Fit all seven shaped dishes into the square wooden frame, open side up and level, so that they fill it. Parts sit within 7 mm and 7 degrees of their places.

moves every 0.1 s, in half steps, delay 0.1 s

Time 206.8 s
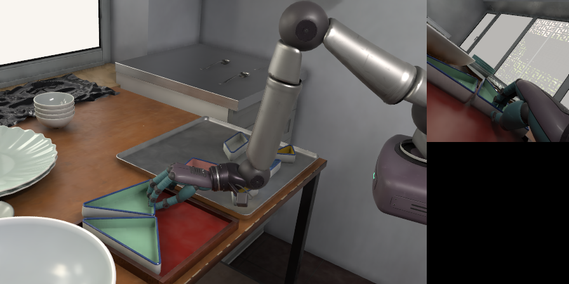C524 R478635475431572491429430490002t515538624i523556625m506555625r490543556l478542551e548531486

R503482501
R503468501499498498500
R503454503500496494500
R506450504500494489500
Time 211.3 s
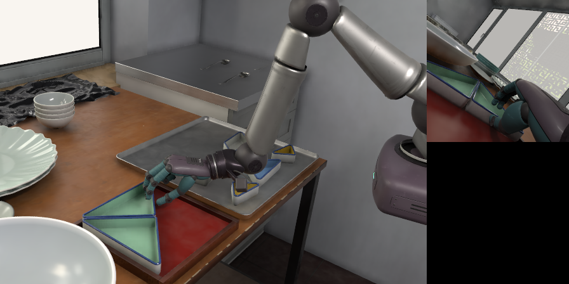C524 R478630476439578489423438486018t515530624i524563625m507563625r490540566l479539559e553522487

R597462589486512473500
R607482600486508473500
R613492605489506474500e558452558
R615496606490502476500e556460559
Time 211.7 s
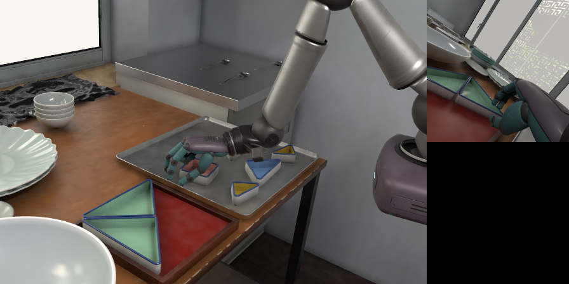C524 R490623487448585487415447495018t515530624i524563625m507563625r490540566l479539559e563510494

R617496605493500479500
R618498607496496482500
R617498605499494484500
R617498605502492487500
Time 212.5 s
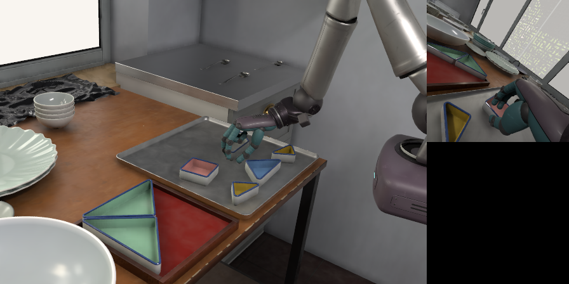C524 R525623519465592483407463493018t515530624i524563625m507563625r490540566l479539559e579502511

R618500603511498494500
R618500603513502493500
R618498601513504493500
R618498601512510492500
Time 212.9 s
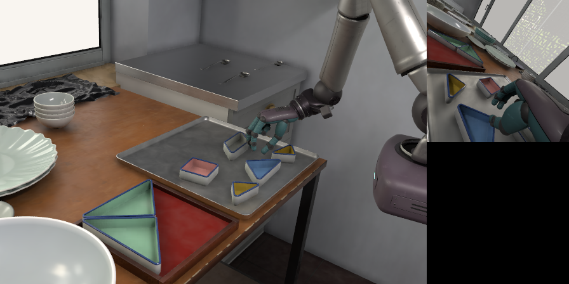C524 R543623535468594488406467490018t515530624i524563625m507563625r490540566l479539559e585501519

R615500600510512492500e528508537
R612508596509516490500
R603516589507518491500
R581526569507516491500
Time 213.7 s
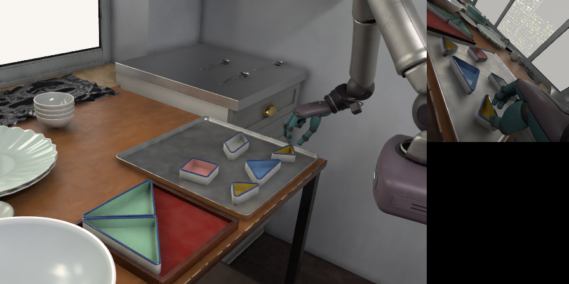C524 R571627560474597499403474500018t515530624i524563625m507563625r490540566l479539559e592506531

hold
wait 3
R499500498
R499500496
hold
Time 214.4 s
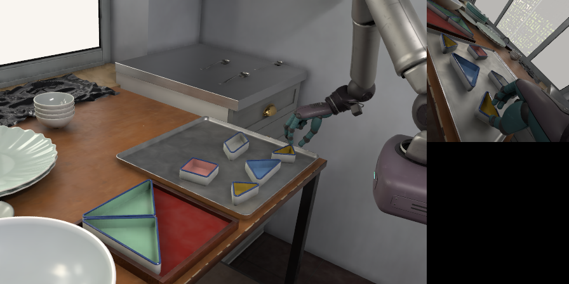C524 R572628560475597500403475500018t515530624i524563625m507563625r490540566l479539559e592507532

hold
hold
hold
R501518497
R501536497t500505500i500495500m500495500
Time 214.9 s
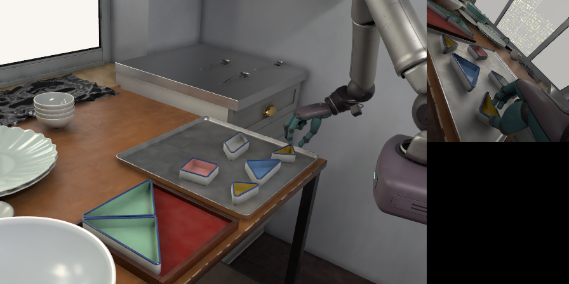C524 R572628560475597500403475500018t515530624i524563625m507563625r490540566l479539559e591507531

R501550497
R502552499t500505500i500494500m500495500
R502538499t500505500i500494500m500495500
Rt500505500i500494500m500495500
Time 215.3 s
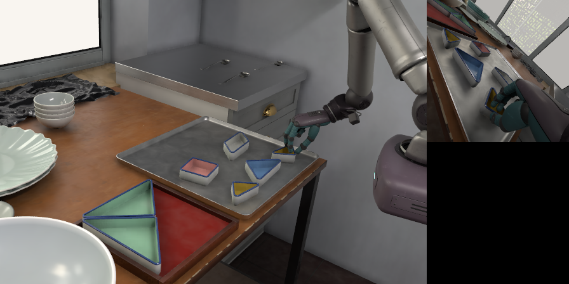C524 R571635560475597500403475500007t515535625i524557626m507558625r490540566l479539559e590511536

R501508497t500505500i500494500m500495500
Rt500502499i499498499m500499499
Rt501507497i499496498m499497498r500500499l500500499
Rt501513495i498494497m499495497r500500497l500500497
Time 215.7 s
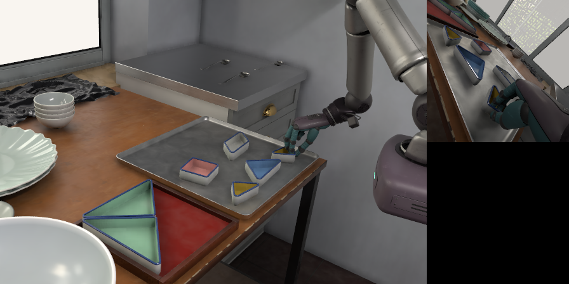C524 R571637560475597500403475500002t515538625i524554626m507555625r490540566l479539559e589514538

Rt502514495i498493497m499494497l501500497
Ri498492497m500494497r500500497
R502496499r500500497l501501497
R502476499501500502500
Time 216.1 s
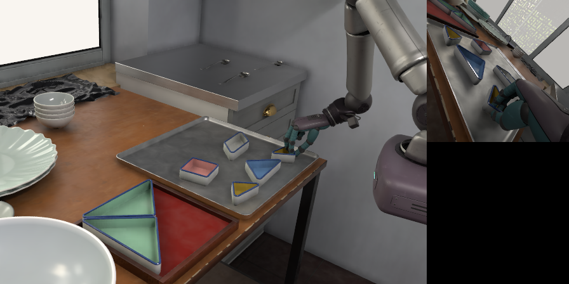C524 R572637560475597500403475500000t515539624i524554626m507554625r490540562l480539556e589514538

R501452496501502504500m499494497r500500497l500500498
R488422485502506506500r500500497l500500498
R470408470501514504500
R440420443501528502500
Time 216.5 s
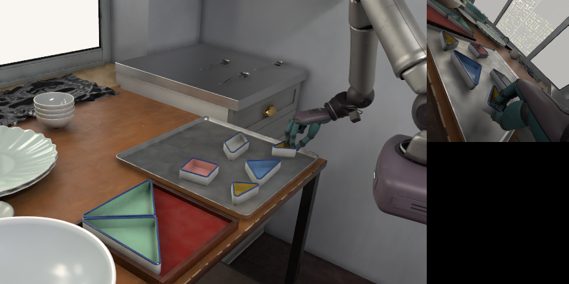C524 R571630559473596501404473502000t515539624i524553626m506554625r491540559l479540553e591510534

R413442420501540502500r499501498l500501499
R393468400499548503500
R386484392498552501500
R390494390498554501500r500502499l500501499
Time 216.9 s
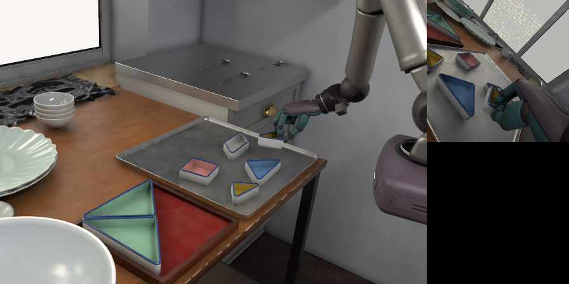C524 R557621549473596506406472520000t515539624i524553626m506554625r490541557l479541552e591498518

R392498391500552500500e450482374
R398500396500552500500e445492367
R399500400500550500500
R402500401500550500500
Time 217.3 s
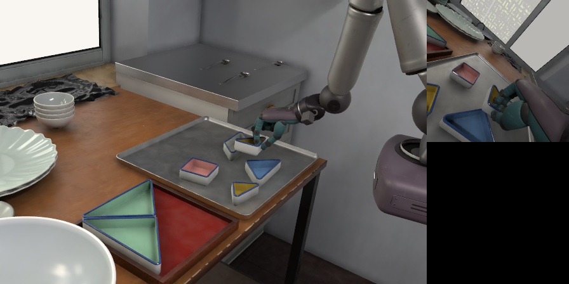C524 R540621533476596513415472545000t515539624i524553626m506554625r490543556l478541551e585494500

R402498403500550500500
R403498405500548500500
R408498407498546501500e477532338
R410498411498544501500e482540345
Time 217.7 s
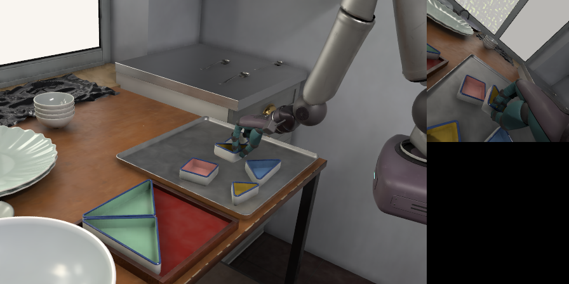C524 R525621520480596519429472564000t515539624i524553626m506554625r490543556l478541551e578495478

R410498411499542503500e484540381
R405496410499542503500e478536431
R404498406499544503500e467536467
R399500404498548501500e454546484
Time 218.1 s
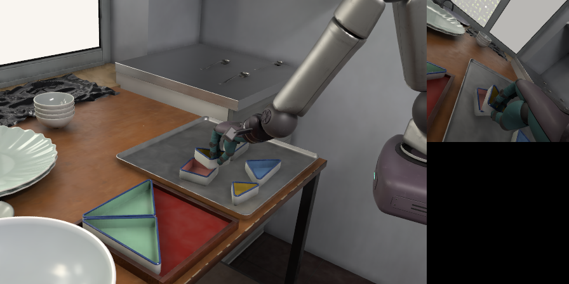C524 R511621507484596524445471578000t515539624i524553626m506554625r490543556l478541551e576501459

R397504398497552499500e440560485
R395506395497554499500e430576482
R399508398497552497500e427588479
R417514415497542499500
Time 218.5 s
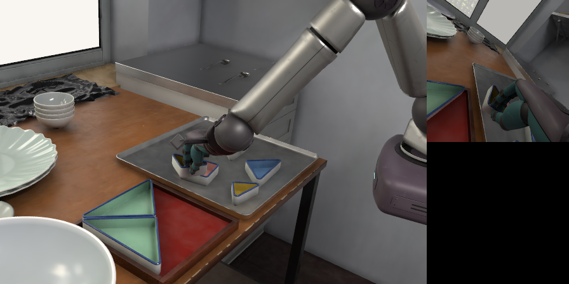C524 R494621492490596527467471590000t515539624i524553626m506554625r490543556l478541551e568509456

R440520436497532499500
R463518462
R483510481498510501500
hold
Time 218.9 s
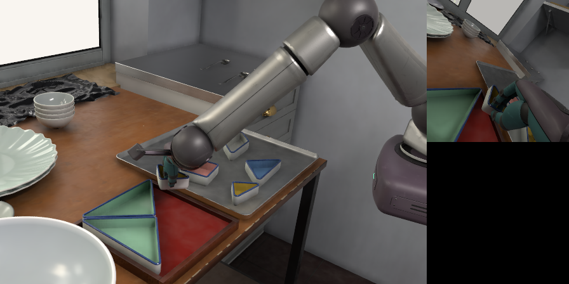C524 R485624482495596528482472594000t515539624i524553626m506554625r490543556l478541551e559520453

hold
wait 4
R501496504
R502496506
hold
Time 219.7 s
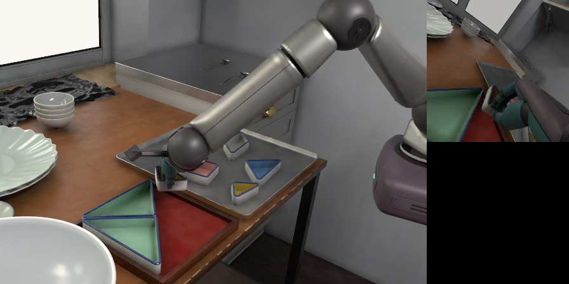C524 R484624482495596527483473595000t515539624i524553626m506554625r490543556l478541551e558522453

hold
R503498501
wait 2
R501514504498502501500
R499530504498504501500
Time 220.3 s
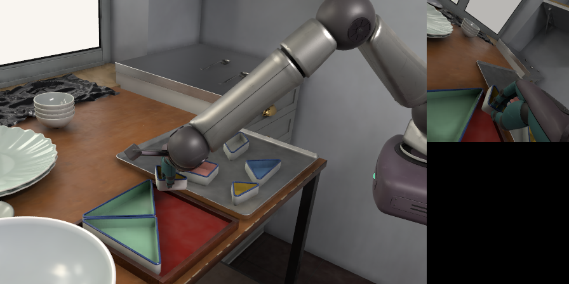C524 R484624482495596527483473595000t515539624i524553626m506554625r490543556l478541551e558522453

R500544506
R499550504
R500542506t501512496
R500532511
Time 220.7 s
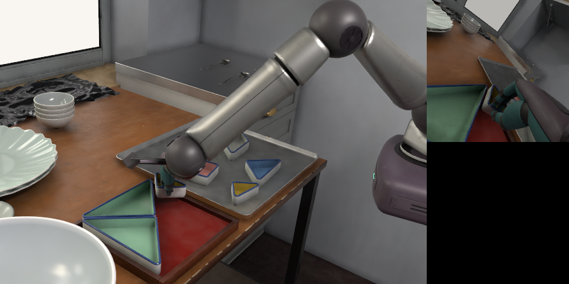C524 R484631483496596526485473595000t515539624i524553626m506554625r490543556l478541551e556525453

R500522511
R501516508
hold
hold
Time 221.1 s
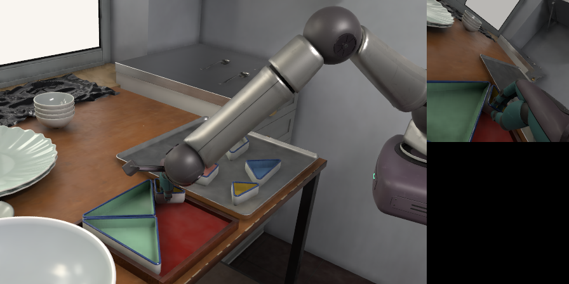C524 R483635484496596526485473595000t515539624i524553625m506554625r490543556l478541551e554528454

hold
hold
Rt501506498i499496499m500497499
R503496501t501500500i500499500m500499500
Rt500498500i500502500m500502500
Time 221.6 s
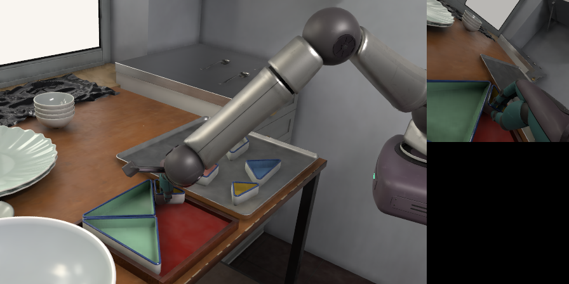C524 R483635484496596526485473595000t515539624i524554626m506554625r490543556l478541551e554529454

Rt500496500i500504500m500504500
Rt500494500i500508500m500506500r500499502l500499501
Ri500507500m500505500r500497503l501497503
Rt500498500i500504500r500498506l500498505
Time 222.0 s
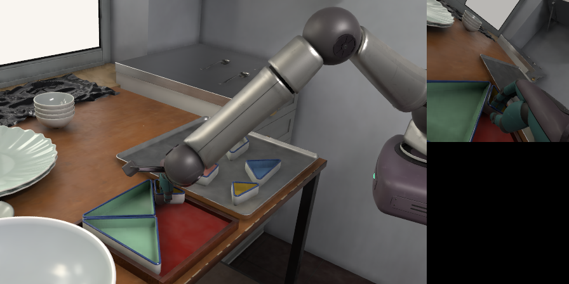C524 R483635484496596526485473595011t515533624i524559626m506559625r490542557l478541552e554529454

Rr500499504l500499503
Rr500500503l500500502
Rr500500502l501500502
R503494501r500500502
R503474501r500500502
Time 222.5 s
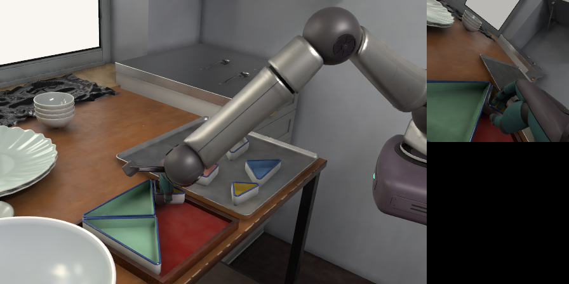C524 R483635484496596526485473595014t515533624i524562626m506561625r490540563l479539557e554529454

R504450505r500500502l500500502e518468502
R515432518501488502500r500500502
R529430534504474501500l500500502
R542446549507460502500
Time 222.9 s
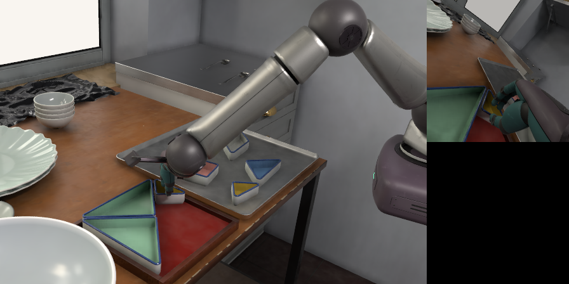C524 R484628485495596526483473595014t515533624i524562626m506561625r490540565l479539559e556525454

R550466559510452503500t500498500i500502499m500502500
R556484563508448504500
R557494567508446504500m500502500
R559498566508446504500e541468477
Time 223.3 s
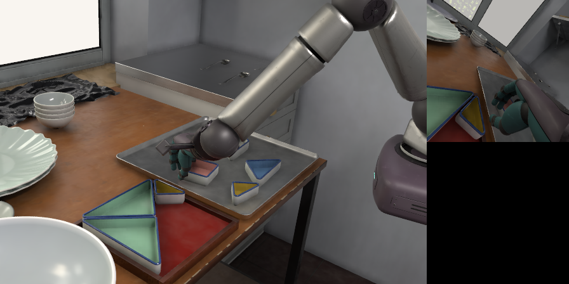C524 R490623494486595529461468587017t515531624i524563625m506563625r490540566l479539560e564513455

R559500566508446504500e532478476
R558500564508450504500e521484493
R558502564508452504500e506480534
R558502564506450504500e496474580
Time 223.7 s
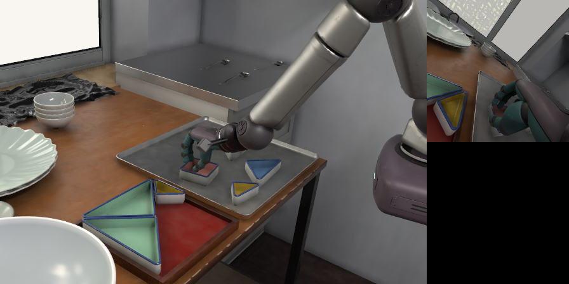C524 R498622504476593528440463571018t515531624i524564625m506563625r490540566l479539560e569509452

R557502565504448505500e488474612
R555506561505446507500e485482626
R552510558503446508500e481496627
R546522547501454508500
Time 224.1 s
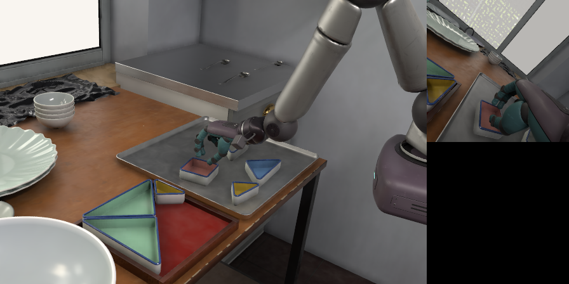C524 R506623515468591524425460552018t515531624i524564625m506563625r490540566l479539560e568505466

R537532534500464506500
R526534519499476503500
hold
hold
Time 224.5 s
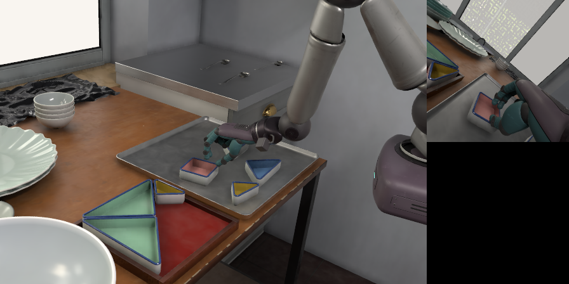C524 R511627519461590518418457537018t515531624i524564625m506563625r490540566l479539560e564508480

R503502503
hold
hold
R503502501
R503518501501500502500
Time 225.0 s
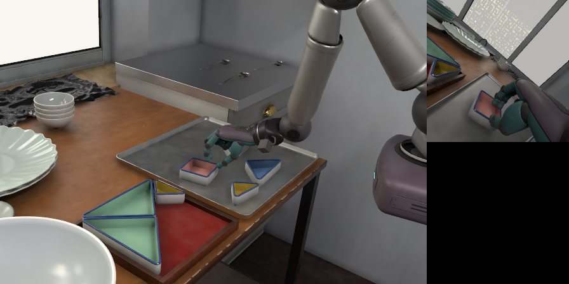C524 R511628520461591517417457536018t515531624i524564625m506563625r490540566l479539560e563509482

R503536501501498502500t500505500i500497500m500495500
R503550501
R503552501i500497500m500495500
R503538501t500504500i500497500m500495500
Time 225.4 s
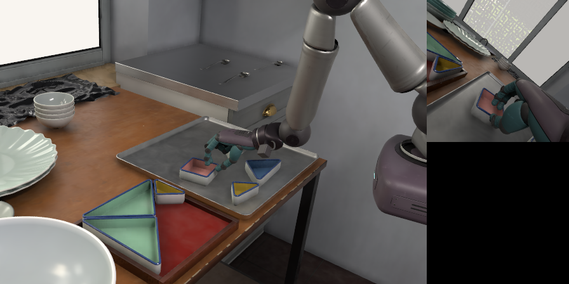C524 R511632520460590517417457536012t515534624i524562625m506560625r490540566l479539560e559513483

Rt500504500i500497500m500495500
R503508501t500504500i500497500m500495500
Rt500499500i500496501m500499500
hold
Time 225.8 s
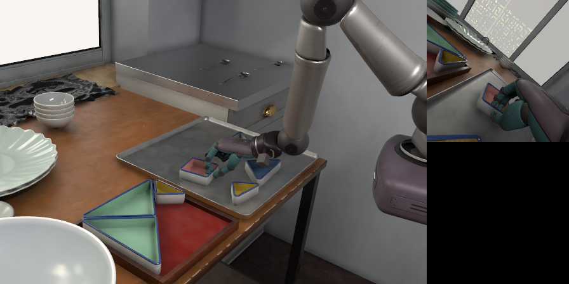C524 R511637520460590517417457535004t515538624i524558625m507555626r490540566l479539560e556517483

Ri500495500
Rt500501500i500497499m500498499
Rt501507498i499497498m500495498r500500499l500500499
R503496501t502513496i498495498m499493497r500500497l501500497
R503478501501500502500t502515495i498494498m499493497
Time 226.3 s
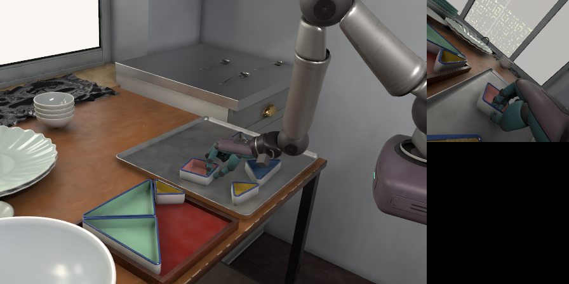C524 R511637520460590517417457535003t515537624i524554625m507555625r490540566l479539559e556518483

R502456499502500506500i499494498r500500497l501501497
R501428491502496506500i499493497r500500497l501501497
R498412475501492504500m500493496
R489418444501480502500t501513495r500500497l500500498
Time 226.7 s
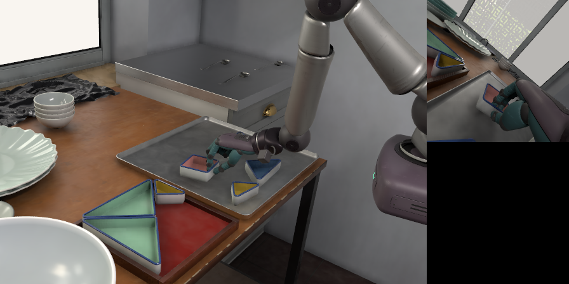C524 R511633520459590518418455535001t515539624i524554625m506554626r490540562l479540555e558514483

R482436411501468502500
R475462386501458502500r500501497l500500498
R470480373501452502500
R469492369500450500500e507494477
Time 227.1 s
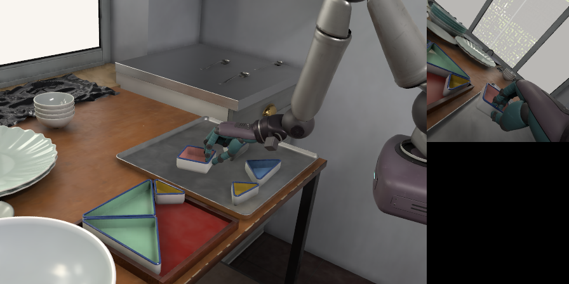C524 R508622509456589512414455524000t515539624i524554625m507554625r491540559l479540553e567504480

R468496367498450501500i498494498r499501499l500501499e500500477
R470500373498452501500e497504478
R474504382498454501500
R480512405498464501500r500501499l500501499
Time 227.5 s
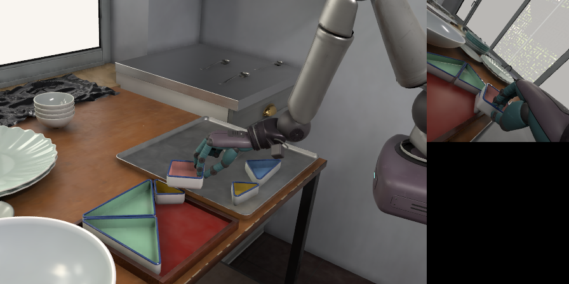C524 R503621488455589501411455501000t515539624i523554625m507554625r490541557l479541552e568503476

R487518433500474500500
R492514460501484502500
hold
hold
